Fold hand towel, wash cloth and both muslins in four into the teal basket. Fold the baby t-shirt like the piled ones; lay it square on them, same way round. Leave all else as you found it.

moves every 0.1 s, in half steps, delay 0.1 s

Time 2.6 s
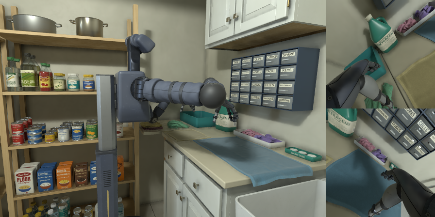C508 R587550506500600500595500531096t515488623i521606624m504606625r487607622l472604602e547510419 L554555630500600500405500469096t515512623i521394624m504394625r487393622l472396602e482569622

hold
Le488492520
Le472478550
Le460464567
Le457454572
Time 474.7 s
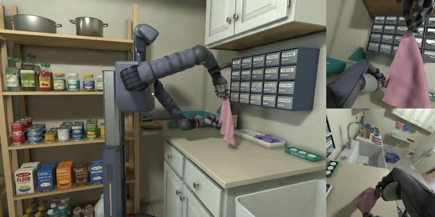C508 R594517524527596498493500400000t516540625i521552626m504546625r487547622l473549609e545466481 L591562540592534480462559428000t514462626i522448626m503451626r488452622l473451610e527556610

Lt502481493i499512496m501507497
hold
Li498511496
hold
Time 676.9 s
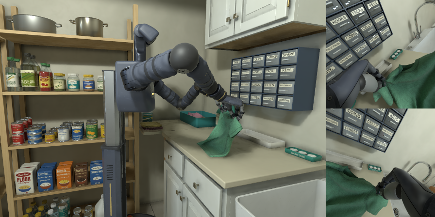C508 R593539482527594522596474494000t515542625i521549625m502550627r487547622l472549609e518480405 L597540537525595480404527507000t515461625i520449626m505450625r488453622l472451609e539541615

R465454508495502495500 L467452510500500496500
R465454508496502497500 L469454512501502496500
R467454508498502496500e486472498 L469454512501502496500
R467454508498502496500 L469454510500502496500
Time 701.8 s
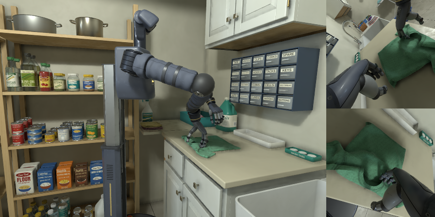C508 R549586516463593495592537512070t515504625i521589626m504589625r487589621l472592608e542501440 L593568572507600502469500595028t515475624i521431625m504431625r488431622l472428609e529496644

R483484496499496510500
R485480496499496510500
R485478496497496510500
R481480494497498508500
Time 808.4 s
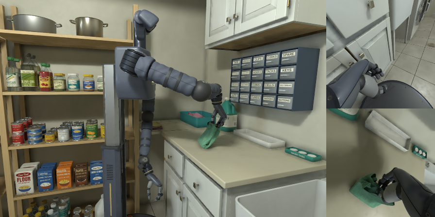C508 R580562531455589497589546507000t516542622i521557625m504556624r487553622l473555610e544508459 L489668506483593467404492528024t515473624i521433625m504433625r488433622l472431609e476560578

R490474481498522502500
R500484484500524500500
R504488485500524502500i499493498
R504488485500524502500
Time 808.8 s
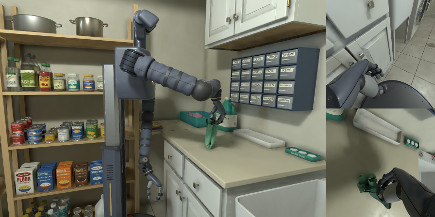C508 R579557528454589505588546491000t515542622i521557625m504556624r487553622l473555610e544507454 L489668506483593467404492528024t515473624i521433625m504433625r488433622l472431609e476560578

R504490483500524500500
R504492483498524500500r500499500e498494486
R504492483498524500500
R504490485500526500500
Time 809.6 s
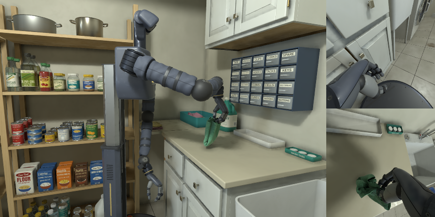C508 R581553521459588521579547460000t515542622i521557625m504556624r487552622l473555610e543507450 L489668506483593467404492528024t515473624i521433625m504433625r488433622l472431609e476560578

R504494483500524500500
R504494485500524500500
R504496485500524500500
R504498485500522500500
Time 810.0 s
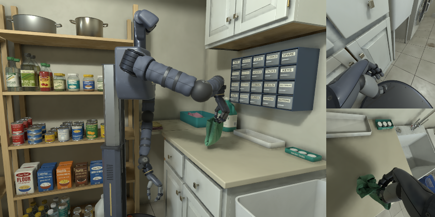C508 R582552518463589529570547446000t515542622i521557625m504556624r487552622l473555610e542508448 L489668506483593467404492528024t515473624i521433625m504433625r488433622l472431609e476560578

R504498485500522502500
R504498487500522502500t502508497
R504498487500520500500
R504498487500520500500e501492492
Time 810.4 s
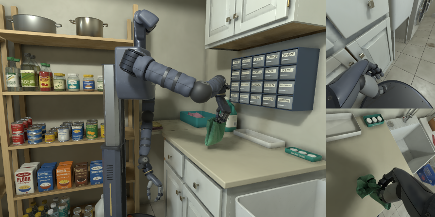C508 R583552515468588535560547435000t514542622i521557625m504556624r487552622l473555610e541509447 L489668506483593467404492528024t515473624i521433625m504433625r488433622l472431609e476560578

R504498487500518500500e501492492
R504498487500518500500e501490492
R505500489500516500500e503488492
R505498491500514500500e503488494
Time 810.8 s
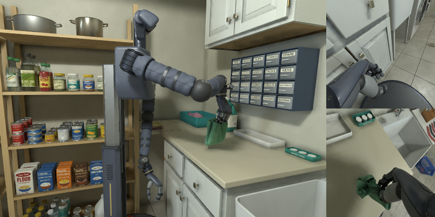C508 R584552513473588539550547428000t514542622i521557625m504556624r487552622l473555610e541507445 L489668506483593467404492528024t515473624i521433625m504433625r488433622l472431609e476560578

R503498494500510500500e501492496
hold
hold
hold
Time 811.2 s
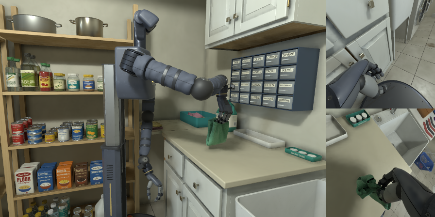C508 R585551512476588540546547425000t514542622i521557625m504556624r487552622l473555610e542505444 L489668506483593467404492528024t515473624i521433625m504433625r488433622l472431609e476560578

R500496500 L500496500
R500484500e500484500 L500484500e500484502
R498466500e500466500 L500468500e500466500
R498454500e500456502 L500452500e499458504
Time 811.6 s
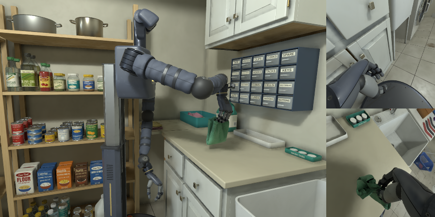C508 R585549512475588540546547425000t514542622i521557625m504556624r487552622l473555610e542504444 L489666506483593467404492528024t515473624i521433625m504433625r488433622l472431609e476559579

R498450500e502454502 L498446500e498456512
R500450502e502454502 L498450500e497456510
R500456502e500458502 L500458500e500458500
R500472500e498464500 L500472500e506458481
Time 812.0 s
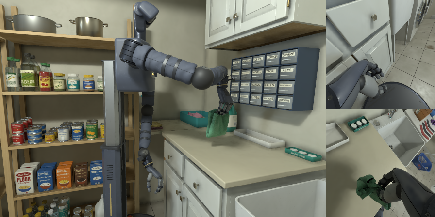C508 R585538512476588540546547425000t514542622i521557625m504556624r487552622l473555610e542494444 L489655506483593467404493528024t515473624i521433625m504433625r488433622l472431609e475549581

hold
R500500498
hold
hold
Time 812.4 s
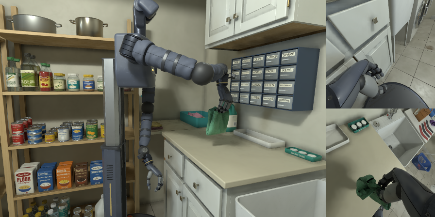C508 R585536512475588540546547425000t514542622i521557625m504556624r487552622l473555610e542490444 L489653506483593467404493528024t515473624i521433625m504433625r488433622l472431609e476544578

hold
hold
hold
B500500504
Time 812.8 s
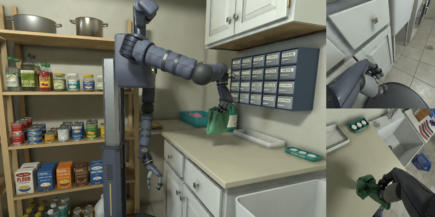C508 R585536512475588540546547425000t514542622i521557625m504556624r487552622l473555610e542490444 L489653506483593467404492528024t515473624i521433625m504433625r488433622l472431609e476544578

B499500511
B498500519
B498500527
R499498504 L500500502 B497500534
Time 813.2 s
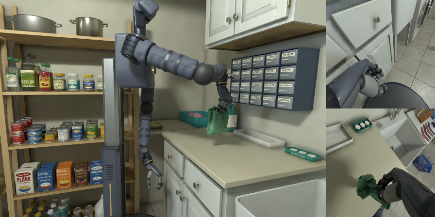C508 R585536517474588539549547427000t514542622i521557625m504556624r487552622l473555610e544490446 L489653507484593466403492524024t515473624i521433625m504433625r488433622l472431609e474544579

B496500541
B496500548
B496500554
B495500560
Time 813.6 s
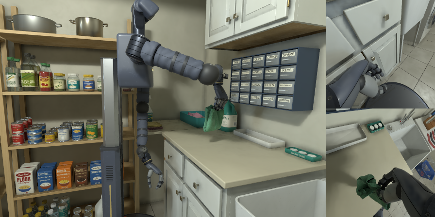C508 R583536534469588536558547434000t514542622i521557625m504556624r487552622l473555610e551490458 L490653512489593464401492511024t515473624i521433625m504433625r488433622l472431609e467544581

R500500502 B494500565
B494500570
B494500574
B494499577
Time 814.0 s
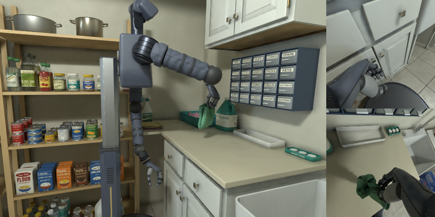C508 R577536559463588529570547447000t514542622i521557625m504556624r487552622l473555610e560490477 L490653519496593463401492492024t515473624i521433625m504433625r488433622l472431609e454544582

B493499580
R498500500500498500500 B493499582
R498498500 B493499584
R498498500 B493499585
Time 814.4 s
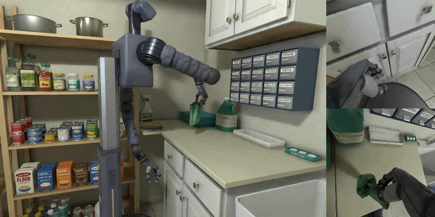C508 R563536587457588518581547466000t515542622i521557625m504556624r487552622l473555610e566490503 L488653527505593463406492468024t515473624i521433625m504433625r488433622l472431609e438544579

B492499584
B493499583
B493499581
B493499579
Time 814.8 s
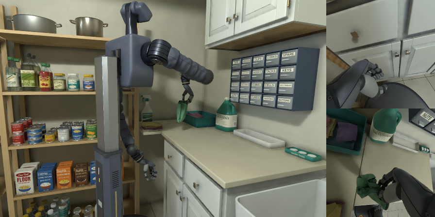C508 R541536612453588507587547487000t515542622i521557625m504556624r487552622l473555610e565490532 L484653535514593465417492445024t515473624i521433625m504433625r488433622l472431609e422544573

Ri500493497 B493499576
B494499573
B495499568
B495499563
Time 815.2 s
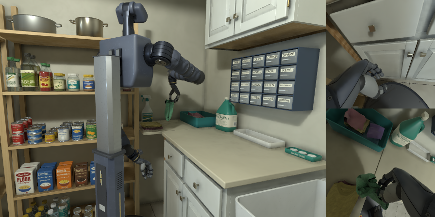C508 R516536629453588496588547507000t515542622i521557625m504556624r487552622l473555610e558490557 L478653541522593470431492428024t515473624i521433625m504433625r488433622l472431609e409544564

B495500557
B496500552
R502498498 B496500546
B497500539
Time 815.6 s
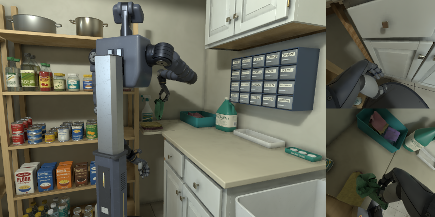C508 R497536637454588488585547522000t515542622i521557625m504556624r487552622l473555610e549490574 L474653544527593474444493417024t515473624i521433625m504433625r488433622l472431609e402544555

R502500500 B498500531
B498500524
R504500500500502500500 B498500517
R504500498 B499500509
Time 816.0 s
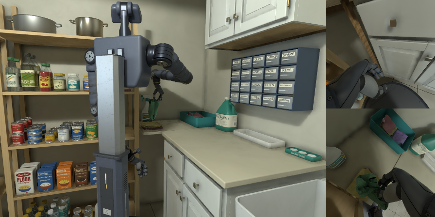C508 R486536641456588484583547529000t515542622i521557625m504556624r487552622l473555610e543490583 L471653546529593476452492413024t515473624i521433625m504433625r488433622l472431609e398544549

hold
hold
hold
hold
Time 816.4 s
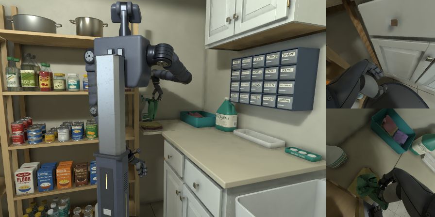C508 R485536641456588484583547529000t515542622i521557625m504556624r487552622l473555610e542490584 L471653546529593476453492412024t515473624i521433625m504433625r488433622l472431609e397544548

hold
hold
hold
hold
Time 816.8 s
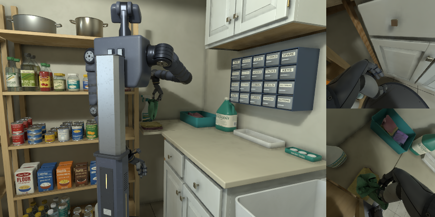C508 R485536641456588484583547529000t515542622i521557625m504556624r487552622l473555610e542490584 L471653546529593476453492412024t515473624i521433625m504433625r488433622l472431609e397544548

hold
hold
hold
hold
